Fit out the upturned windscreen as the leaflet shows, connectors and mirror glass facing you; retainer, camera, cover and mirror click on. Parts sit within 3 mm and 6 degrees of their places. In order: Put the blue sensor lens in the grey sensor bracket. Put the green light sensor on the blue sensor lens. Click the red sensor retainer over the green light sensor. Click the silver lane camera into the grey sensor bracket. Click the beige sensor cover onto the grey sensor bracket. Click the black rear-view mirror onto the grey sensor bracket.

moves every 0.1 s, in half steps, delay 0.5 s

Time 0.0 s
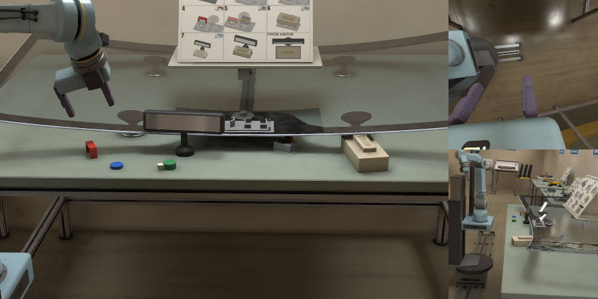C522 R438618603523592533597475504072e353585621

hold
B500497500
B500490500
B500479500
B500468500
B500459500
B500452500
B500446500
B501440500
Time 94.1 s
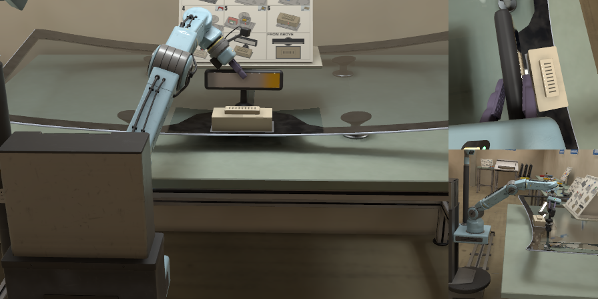C522 R510653763566573480494479402028e462623693

R502508501
R502510501
R502514501
R503518502
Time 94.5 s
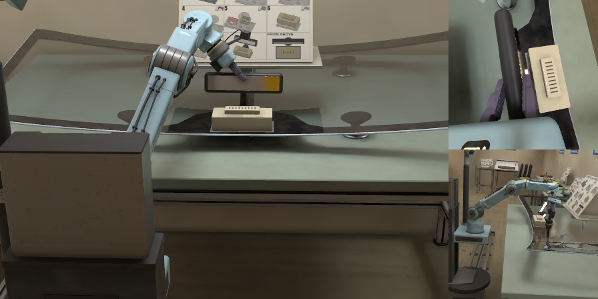C522 R510655763565573480494479402028e463623693

R503522502
R503524502
R503524502
hold
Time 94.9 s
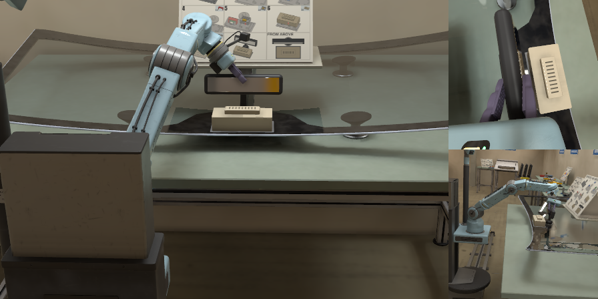C522 R510656763566572480493480402028e463623692

hold
R503510502
R503500502
R503498502
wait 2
R500500500500500500500
hold
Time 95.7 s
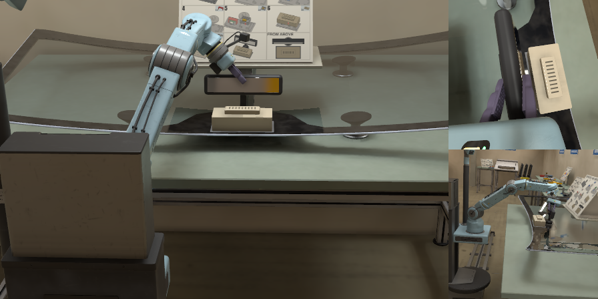C522 R510657763566572480493480402028e463623692

hold
hold
R502500501500500500518
hold
hold
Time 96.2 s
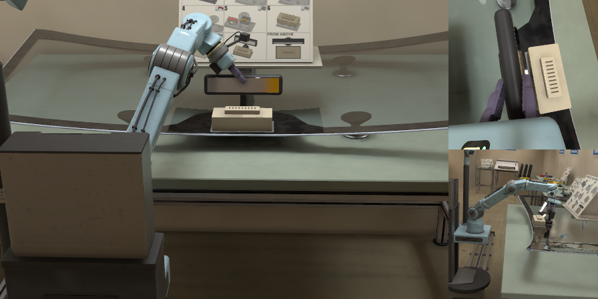C522 R510657763566572480494479402028e463623692

hold
hold
hold
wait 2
R501492498
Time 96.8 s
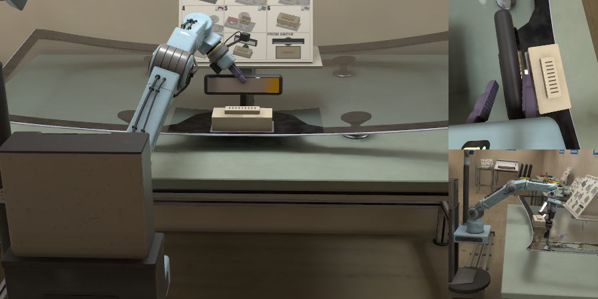C522 R510657763566573480494479402046e463623692

R502480494502500501500
R502458497
R507442497502498501526
R513456473503496502500
R522476443505494503500
R530486424508492505500
R530490415510492506500e530430386
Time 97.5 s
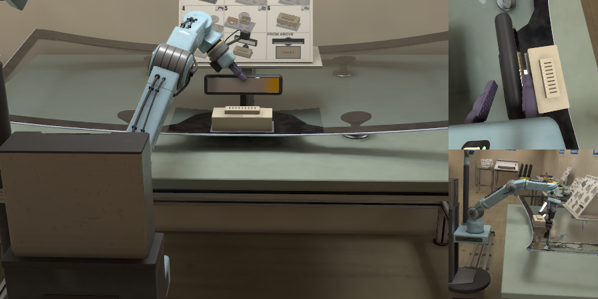C522 R510655762566573480494479402046e463622691

R532488404511492505500e523436382
R533490400511490505500
R531490403510490506500
R532490404510490506500
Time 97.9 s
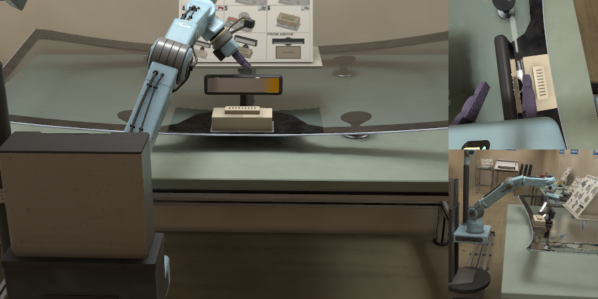C522 R514645756565574484496482402067e464616685

R533492412510492506500
R526492426508494505500
R520494446507496504500
R513496465
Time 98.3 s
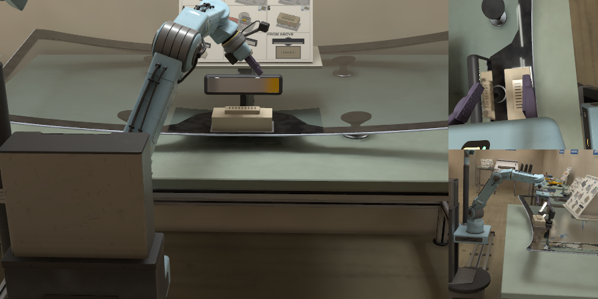C522 R521643739563578493503489401072e469601659

R507498481502498501500
hold
hold
R500500500
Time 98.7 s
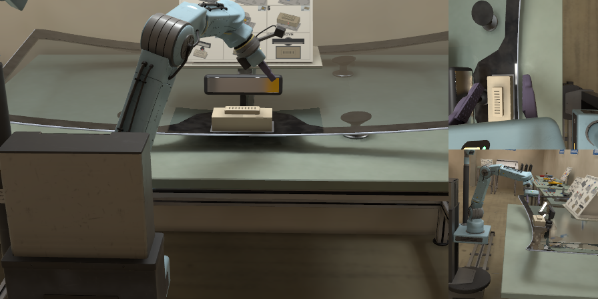C522 R529641717559581504510498401072e464593641

hold
hold
hold
hold
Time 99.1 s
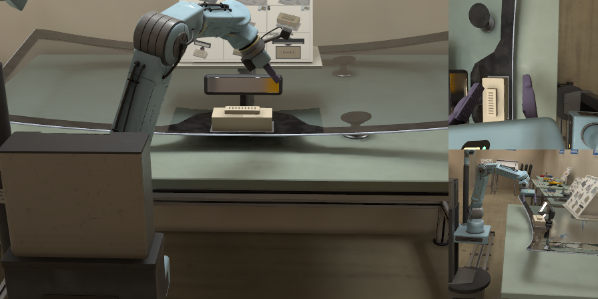C522 R531641712558581507512500401072e462591636

hold
hold
hold
hold
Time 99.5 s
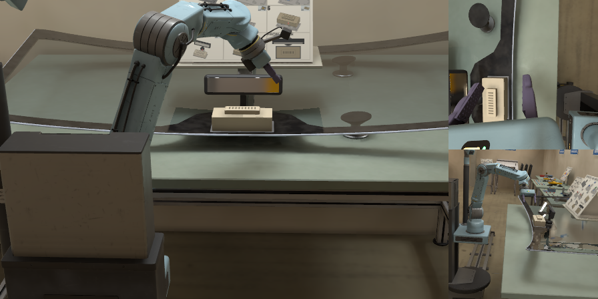C522 R531641712558581507512500401072e462591636

hold
hold
hold
hold
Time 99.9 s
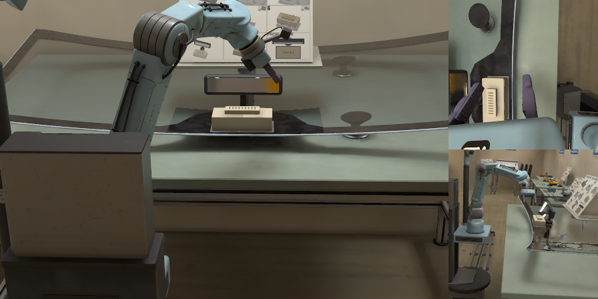C522 R531641712558581507512500401072e462591636

hold
hold
hold
hold
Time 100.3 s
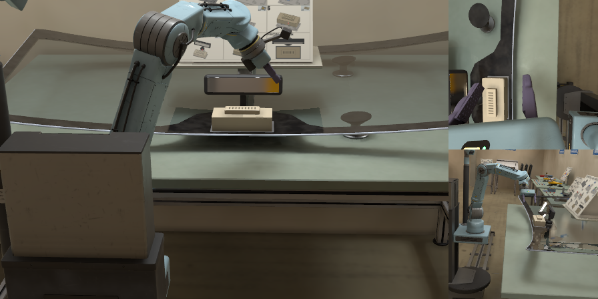C522 R531641712558581507512500401072e462591636

done
